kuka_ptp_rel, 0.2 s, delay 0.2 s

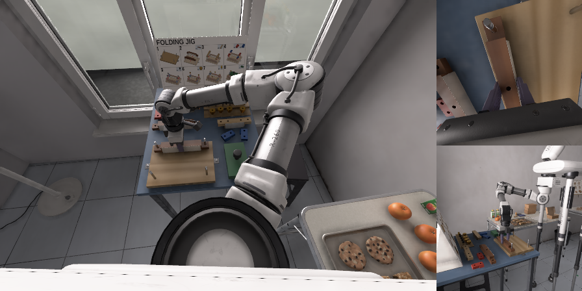R joints 33 103 -106 117 -85 69 -16, 644 165 46, 0 0 -100, -99 -11 0, 32. Torso joints 618. Base. Head 1 55. Camera 242 2 619, 58 1 -82, 2 -100 0

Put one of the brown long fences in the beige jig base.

PTP_REL {A1 0.05, A2 0.08, A3 0.10, A4 0.05, A5 0.10, A6 0.05, A7 -0.02}
GRIP(18.6)
